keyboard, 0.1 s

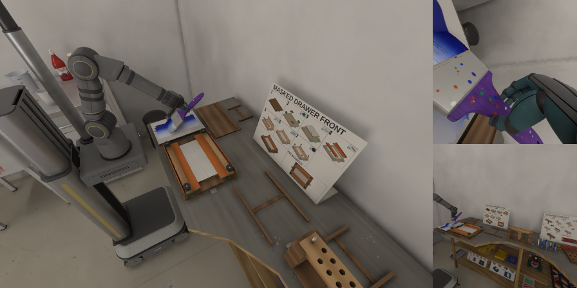R -190 598 873, 45 83 32, -44 -10 89, 27, tips 13 20 104, 19 59 105, 3 61 105. Base. Camera 703, -4 71 71, 100 5 0

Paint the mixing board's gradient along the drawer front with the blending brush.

> d9 w5 x15
